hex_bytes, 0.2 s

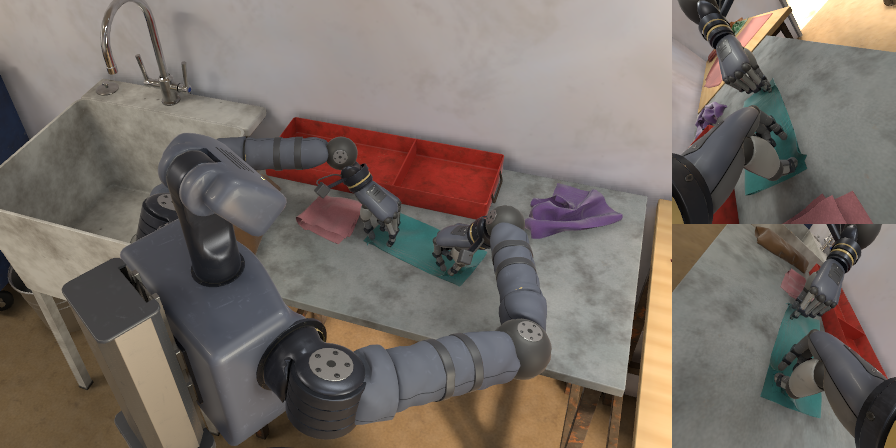R 176 1121 1042, -4 100 3, -73 -5 68, 0, tips 14 37 123, 16 57 124, 6 43 70, -10 40 62, -21 40 56. L 36 1124 1148, 2 100 -2, -81 3 58, 19, tips 15 -23 125, 15 -70 125, 6 -43 75, -10 -41 66, -21 -39 59. Base. Camera 1141, -4 68 73, 100 6 0

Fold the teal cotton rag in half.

7C07F3805800800800E4B80C7D18017FF83C7FF8017F981A8007FE81D7FC7F48167FE8037FC800800800C32800800800800800800800800800800800800800800800800800800
